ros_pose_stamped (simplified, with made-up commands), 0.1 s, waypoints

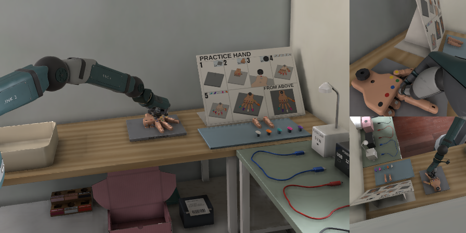R 630 611 59, -9 56 -82, 99 11 -4, 0, tips 15 41 125, 17 51 125, 6 44 69. Base. Camera 458 -957 591, 14 94 -32, 98 -17 -6
pose: {position: {x: 0.6296, y: 0.6106, z: 0.0590}, orientation: {x: -0.640, y: -0.709, z: -0.185, w: 0.232}}
gripper: {position: 0.0000}
thumb: {thumb_x: 0.0150, thumb_y: 0.0412, thumb_z: 0.1247}
index: {index_x: 0.0170, index_y: 0.0510, index_z: 0.1255}
middle: {middle_x: 0.0062, middle_y: 0.0438, middle_z: 0.0689}
base: {forward: 0.0000, left: 0.0000, turn_left: 0.000}

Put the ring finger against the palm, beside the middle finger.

pose: {position: {x: 0.6297, y: 0.6108, z: 0.0627}, orientation: {x: -0.640, y: -0.709, z: -0.188, w: 0.227}}
gripper: {position: 0.0001}
thumb: {thumb_x: 0.0150, thumb_y: 0.0462, thumb_z: 0.1227}
index: {index_x: 0.0170, index_y: 0.0470, index_z: 0.1235}
middle: {middle_x: 0.0062, middle_y: 0.0438, middle_z: 0.0659}
base: {forward: -0.0009, left: 0.0000, turn_left: 0.000}
